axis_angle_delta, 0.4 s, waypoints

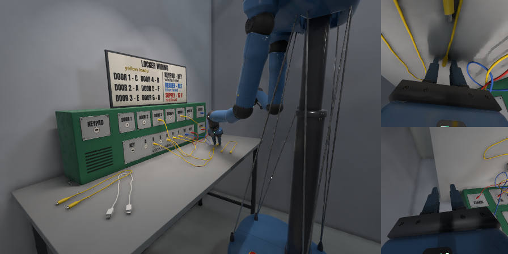R 353 -449 987, 46 7 -88, -15 99 0, 29. L 429 -94 824, 3 -40 -92, 100 9 0, 29. Base. Camera -136 1027 1157, 57 -80 -17, -81 -58 -2

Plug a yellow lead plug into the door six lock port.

right position: 0.1 0.1 0.0; rotation: -0.42 0.87 -0.24 0.4
left position: -0.1 0.1 -0.9; rotation: 0.15 -0.91 0.39 0.3
base: -0.1 0.0 0.0
